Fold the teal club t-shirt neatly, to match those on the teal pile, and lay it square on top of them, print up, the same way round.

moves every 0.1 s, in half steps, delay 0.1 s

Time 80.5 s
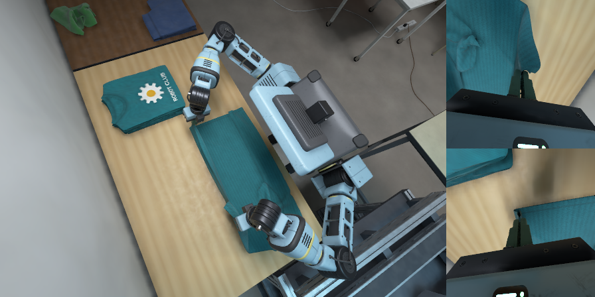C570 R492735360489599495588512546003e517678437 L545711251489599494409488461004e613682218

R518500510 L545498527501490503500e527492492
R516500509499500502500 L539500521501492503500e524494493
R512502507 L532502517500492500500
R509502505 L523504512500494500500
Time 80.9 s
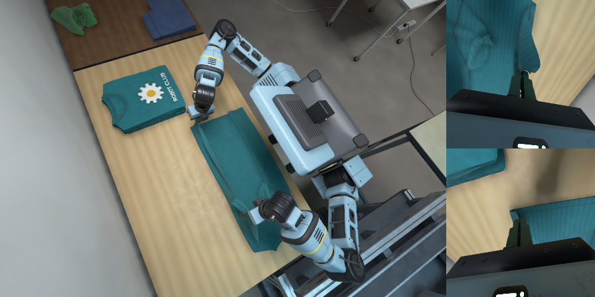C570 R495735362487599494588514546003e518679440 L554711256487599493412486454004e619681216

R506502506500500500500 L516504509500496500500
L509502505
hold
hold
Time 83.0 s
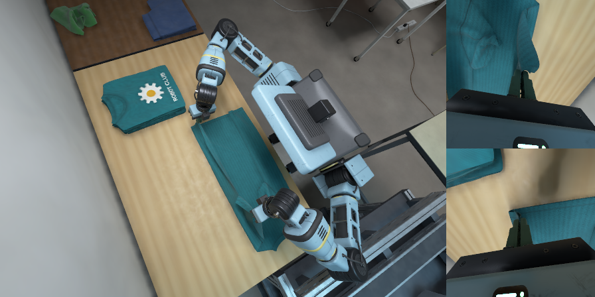C570 R496735363487599493587515546003e520679441 L557711257488599493413486452004e622681216

R482498490 L482500490 B490500500
R479500489 L481500489 B488500500
R477500488 L477500488 B487500500
R477500488 L477498488 B486500500
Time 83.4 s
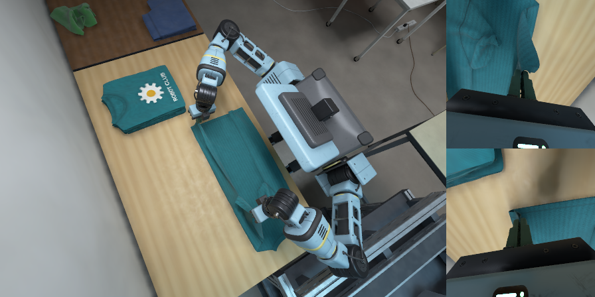C570 R496735362487599493587515546003e522679441 L557711257488599493413486452004e624681219

R476500485 L475500487 B486500500
R472500485 L472500485 B485500500
R472500485 L472500485 B484500500
R472500485 L472500485 B484500500
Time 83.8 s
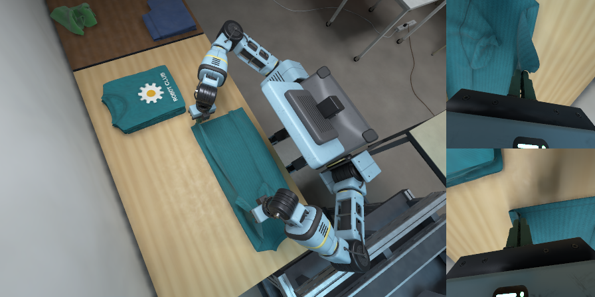C570 R496735362487599494587515546003e526678439 L557711257488599493413486452004e626682223

R473500483 L472500485e486494508 B483500500
R471500482 L471500482 B483500500
R470500484 L471500482 B483500500
R470498484 L470500484 B484500500
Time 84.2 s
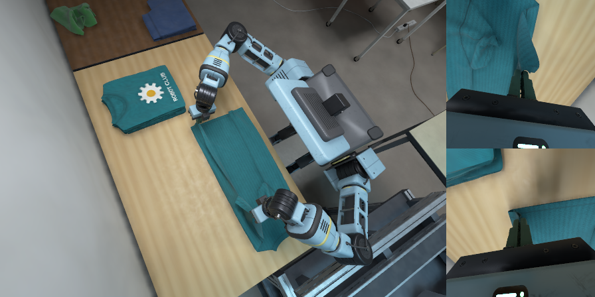C570 R496735362487599494587515546003e531678438 L557711257488599493413486452004e629681228

R470500484 L470500484 B484500500
R470500484 L472500485 B484500500
R472500485 L474500486 B484500500
R474500486 L474500486 B485500500
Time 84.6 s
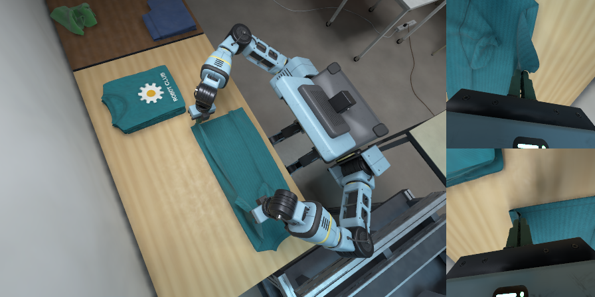C570 R496735362487599494587515546003e535678436 L557711257488599493413486452004e631681234

R475502487 L474500486 B486500500
R477502488 L475500487 B487500500
R480500487 L479500489 B487500500
R482498488 L481500489 B488500500
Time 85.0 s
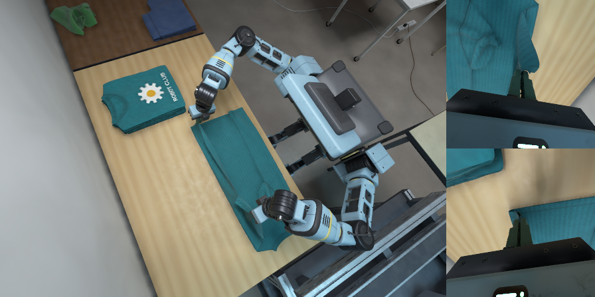C570 R496735362487599494587515546003e539678434 L557711257488599493413486452004e633682239

R482500490 L482500490 B490500500
R484502491 L484500491 B492500500
R486502492 L486502492 B493500500
R489500494 L489500494 B494500500
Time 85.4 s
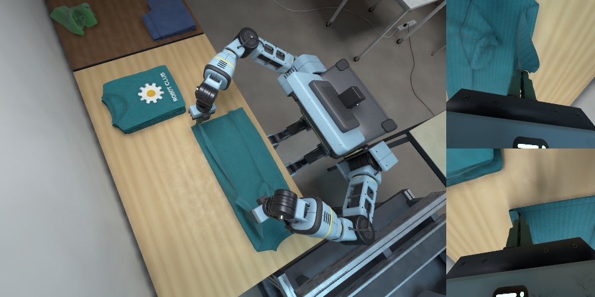C570 R496735362487599494587515546003e543679432 L557711257488599493413486452004e634682242

R493498496 L493500496 B495500500
R495500497 L495500497
R496500498 B499500500
hold
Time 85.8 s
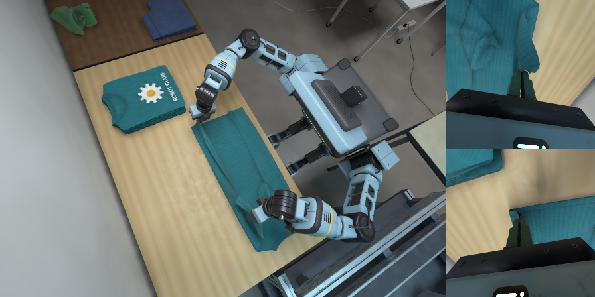C570 R496735362486599494587515546003e544679431 L557711257487599493413486452004e635682244

hold
hold
hold
R502500501499500502500 L507502504499496502500
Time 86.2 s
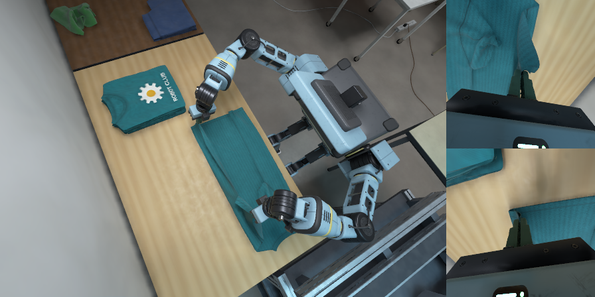C570 R496735362486599494587515546003e544679431 L557711257487599493413486452004e635682244

R505502503497500505500 L516504509500494504500
R511502506496500507500 L525506513499490506500
R512502507494500511500 L532510517501486507500
R513504509493500512500 L536514522500482509500
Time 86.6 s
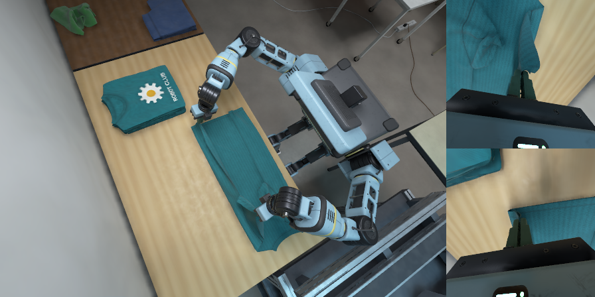C570 R497735363482598492587519546002e545679434 L561712259484598491417482447004e638683242

R515506510492500514500 L540518522500480512500
R516508509491500513500 L542520523500480512500
R516508509491500513500 L540522522500480512500
R514510508492500514500 L536526522499480511500e535508482
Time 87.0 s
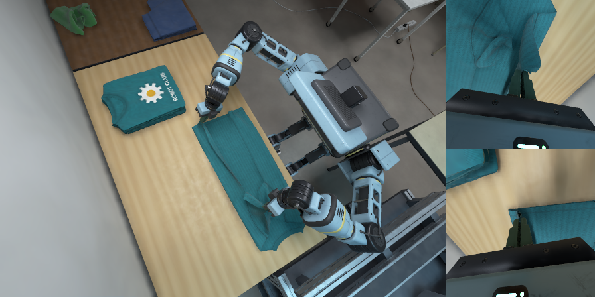C570 R501737365473595486584531544002e546679442 L569716264477597489427476436004e646685236

R514510508492500514500 L535528519498480512500e534508484
R514510508491500516500 L533532518499482515500e533510486
R513512509491500516500 L532534517500486516500
R512514507492500514500 L528538515499486515500
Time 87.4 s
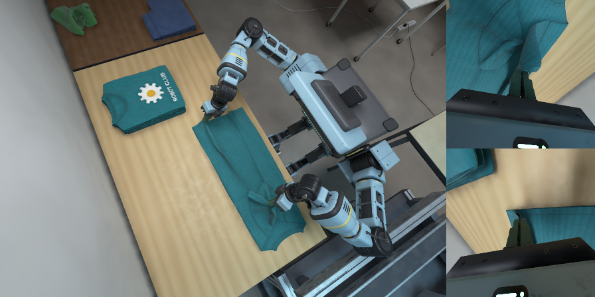C570 R504739367462590480580543542002e548680449 L577723268469594484440468427004e654687233

R511516506492500514500 L526542514499486515500
R509516505493500512495 L523540512499488515500
R509514505494500511500 L519534511498490512500
R507510504495500509500 L514528508500492509500
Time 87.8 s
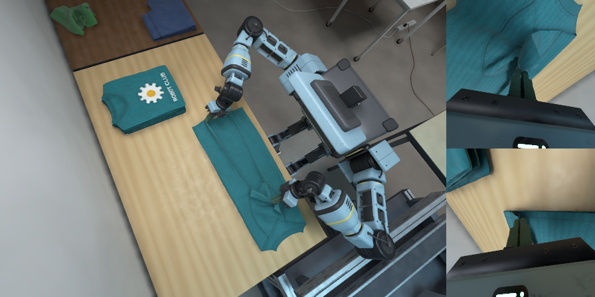C570 R506742368453585476575553540002e550682454 L582731271460589480451461422004e659692230

R504508502497500505500 L509520505499494506500
R502504501498500504500 L505510503
hold
L500500500
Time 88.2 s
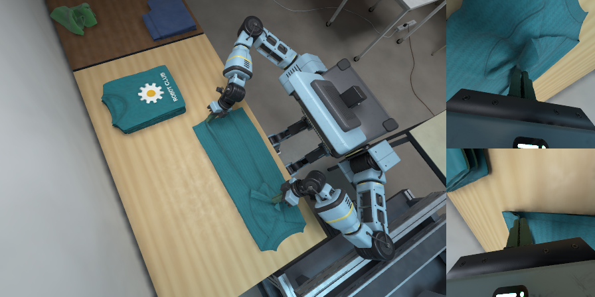C570 R507744368450582474573557539002e550684456 L584734272458588477456458421004e661694229

hold
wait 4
R505502503498500504500 L502504501500498504500
R511504506496500507500 L504510502498498508500
R518506510493500512500 L505516503493498512500
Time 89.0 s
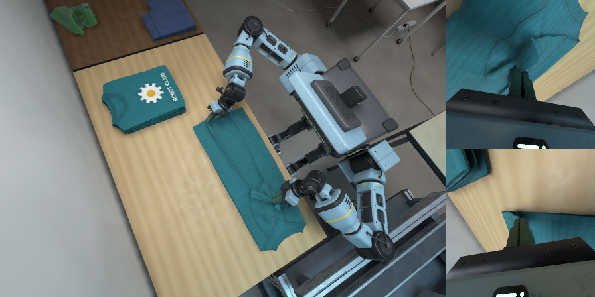C570 R507744368449582473572557538002e550684457 L584735272457587477456458420004e661695229

R521508511492500514500 L507518504492498514500
R522508514491500513500 L509520505494498515500
R522506514491500513500 L507518504494498515500
R519506511493500512500 L507516504493500512500
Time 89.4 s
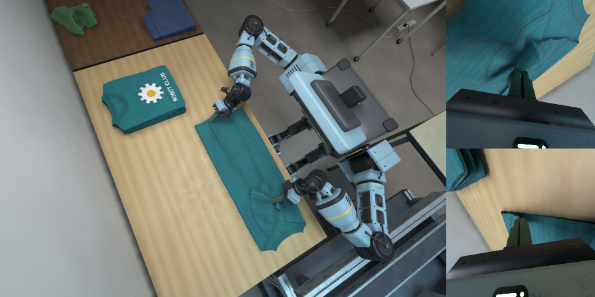C570 R511745371442575469567566535002e552687462 L585738273449582473462450422004e663698228

R514506508495500509500 L505512503494500511500e504502500
R507504504497500505500 Le505496498
R504502502
hold
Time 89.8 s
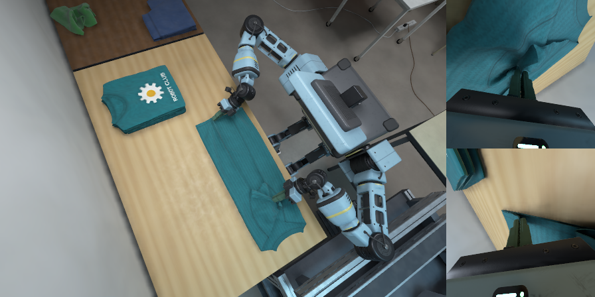C570 R515746372437570466562572532002e554689465 L586741273443576470466445424004e664699228

hold
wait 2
R500496500500500500512 L500498500500500500510
R500492500500500500524 L500494500500500500522
R502490501 L502490501
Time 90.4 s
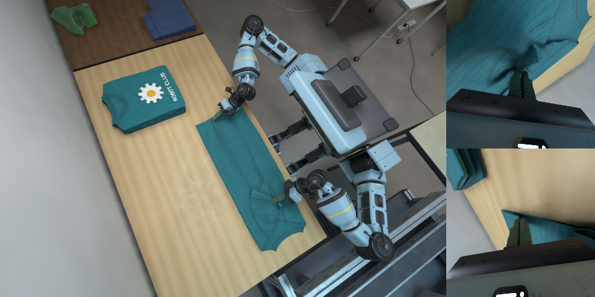C570 R515746372437570466562571532002e554689465 L586741273443577470466445424007e664699228

R502492501 L502490501
R504492502 L504492502
R505492503 L505492503
R505492503502502496500 L505492503502498496500
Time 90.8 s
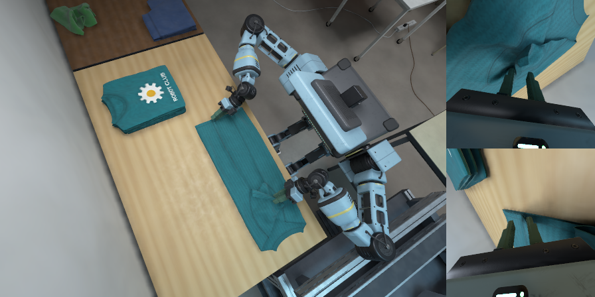C570 R515744373437570466562572532026e554689466 L587739273443577470466445424026e664698228

R505494503502504492500 L505492503506496494500
R506492506505506487500 L505490503509496491500
R507488508506506481500e501486494 L510488503511494488500
R508482511508508477500e501484494 L512482502511492483500
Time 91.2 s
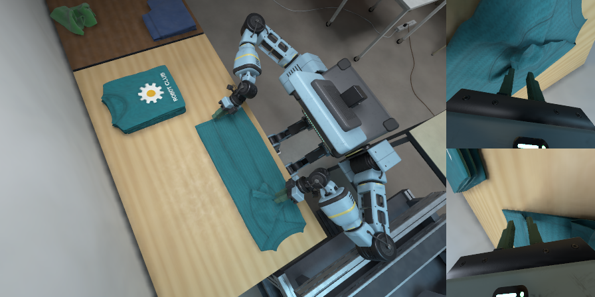C570 R516743374440574469567567532026e555687466 L588737274447580472466449421026e664696228

R508482515509510475500e501484494 L515480501512492482500
R506478519510510473500 L515476501514492483500
R505476521508510473500 L516476500515490481500
R504474523508512473500 L517474498515490481500
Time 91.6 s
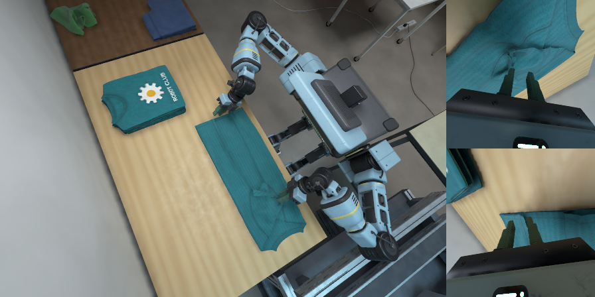C570 R518739377453585478580552531026e555683465 L591733274459588477465461415026e664693229

R500474525510512473500 L518472496515492481500
R498472529510510473500 L520470493515492481500
R497470530507510474500 L520470493514490483500
R497470530506510476500 L520470493513492484500
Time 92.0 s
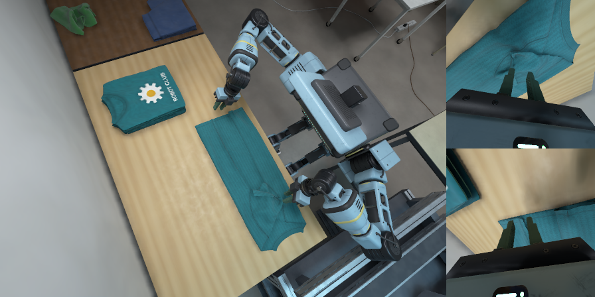C570 R518733382470594486591533526026e556680464 L595727273474595485466476409026e664690229

R496474528507508479500 L517474493512492486500
R495480522507506483500 L513480493509494487500
R496486516504504489500 L508486493507496492500
R497492510503502495500 L504492497
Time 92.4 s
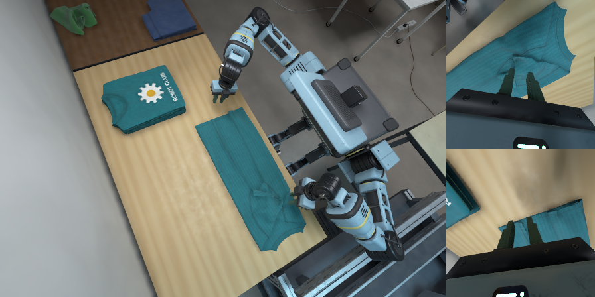C570 R518727388484598492596517522026e556678463 L599721272485599492470488406026e665688229

L503498499501500498500
hold
hold
L500500500
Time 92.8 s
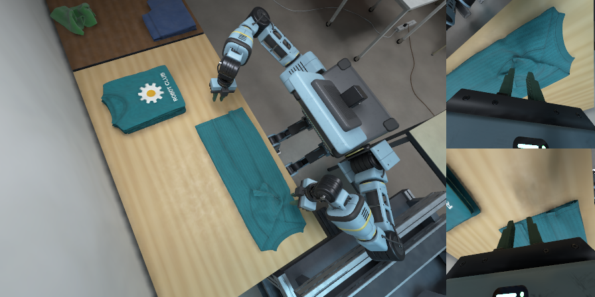C570 R517726389487599493597515521026e556677463 L600720271487599493470490405026e665688229

hold
R500502500
L500502500e502494501
Le504488502
Re498494499 Le504486500
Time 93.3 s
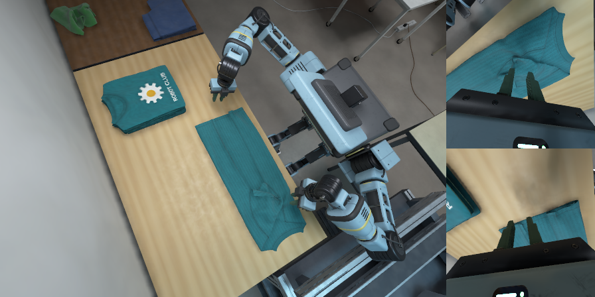C570 R517726389486599493597515521026e556677463 L600720271487599493470489405026e665688229

R500502500e498490499 Le504488500
Re500482500 Le504486500
Re500478500 Le504482500
R500502500e500476500 L500502500e504480500
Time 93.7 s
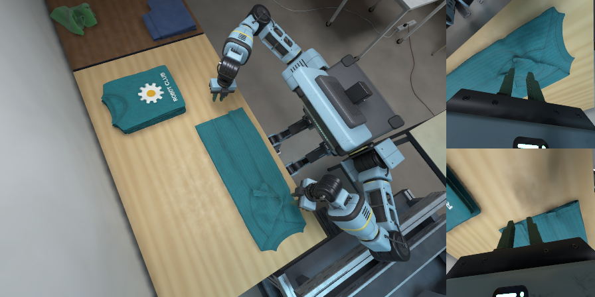C570 R517726389486599493597515521026e556675463 L599720271487599493470489405026e666685229

Re500474500 Le506478501
Re499472497 Le506476501
Re499470497 Le506474501
Re499470497 Le506474501
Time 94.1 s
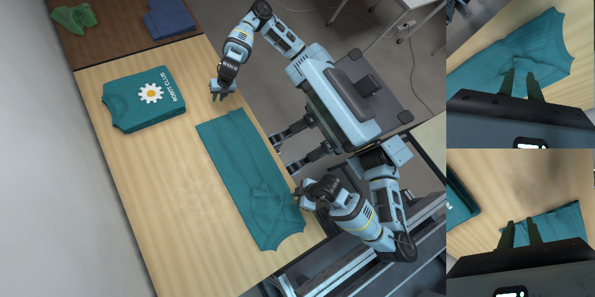C570 R517727389486599493597515521026e556669463 L600721272487599493470489405026e667680230

Re499472497 Le504476500
Re499472497 L500502500e504476502
Re499472497 Le504476502
Re497472496 Le504476502
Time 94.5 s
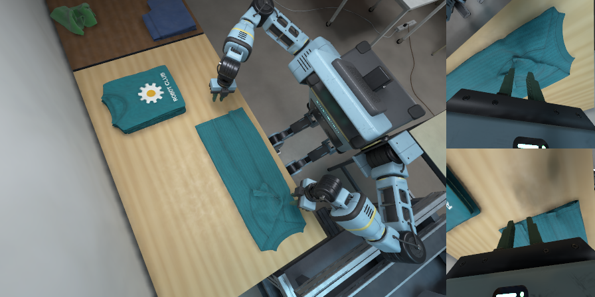C570 R517727389486599493597515521026e556663462 L599721272487599493470490405026e669675230

Re498470495 Le504474502
Re498470495 L500500500e504474502
Re498472495 Le503476504
R501498498e498476495 L500498500e501478503
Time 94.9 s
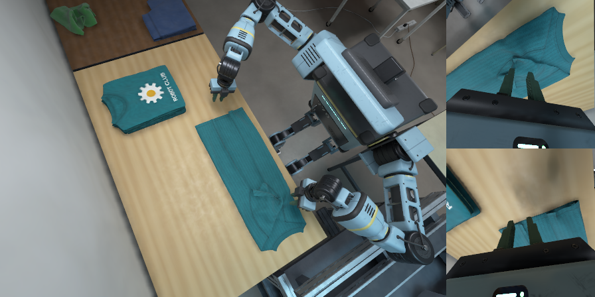C570 R517727389486599493597515521026e556656461 L599721271487599493470489405026e669669230

Re500480496 Le501482503
R500498500e499486497 Le501486503
Re500490500 L500496500
L498496499
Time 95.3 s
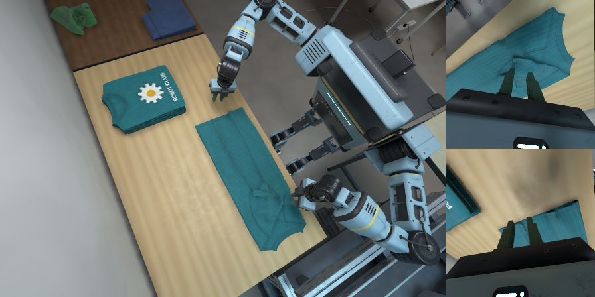C570 R517726389486599493597515521026e555652460 L600720272487599493470490405026e670665231

hold
R500496500
hold
hold
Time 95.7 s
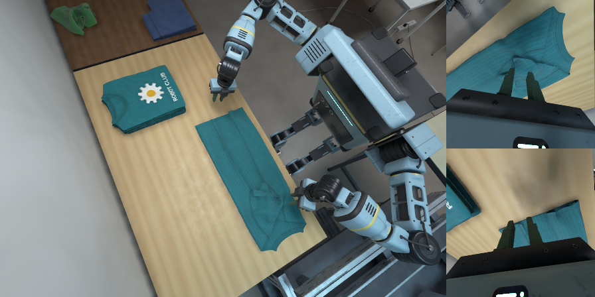C570 R517726389486599493597515521026e555652460 L599720271487599493470490405026e670665231

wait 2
R499498502500502500500
R498496508500504500500
R495494513500506500500e504492505
R493494517502508501500e507488508
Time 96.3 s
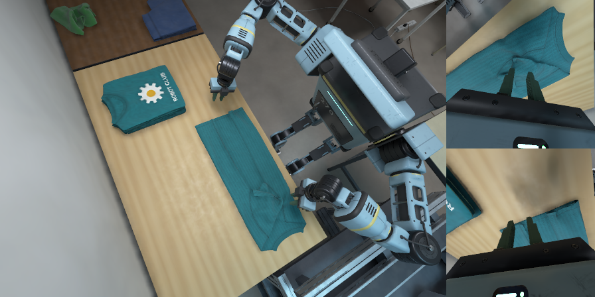C570 R517726390486599493597515519026e556651461 L599720271487599493470490405026e670665231

R491492520501510503500e508492511
R492492527502512501500e511492517
R490488531502514501500e512488516
R490486535501518503500e515488519
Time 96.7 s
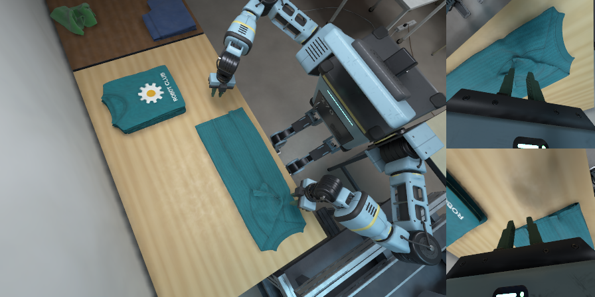C570 R515724395485599495598516512026e557650463 L599720271487599493470490405026e670664231

R490486540501520503500e517488523
R490484544501522503500e519488524
R490486547501524503500e519490524
R492484548501526503500e521492528
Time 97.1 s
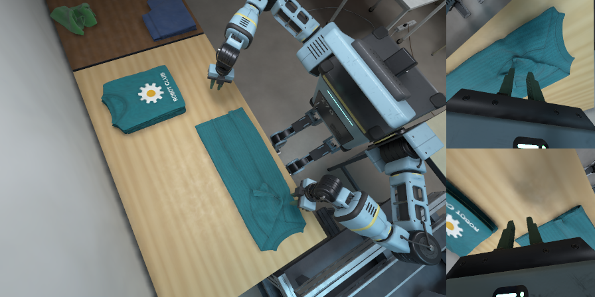C570 R513721404483598498598517496026e561647468 L599720271487599493470490405026e670665231

R493486551499526502500e523494529
R496488553497528501500e525494529
R498488554497530501500e527496533
R501490553497532501500e527500533
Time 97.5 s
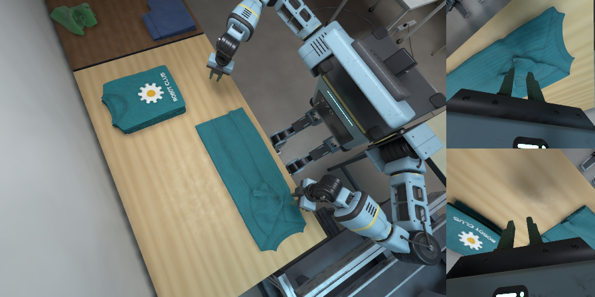C570 R512718415481598500595518476026e566646474 L599720271487599493470490405026e670665231

R504494552496534498500e527504533
R506496551495534497500e528504531
R510500549494534499500e528510531
R512502545492534498500e528516531
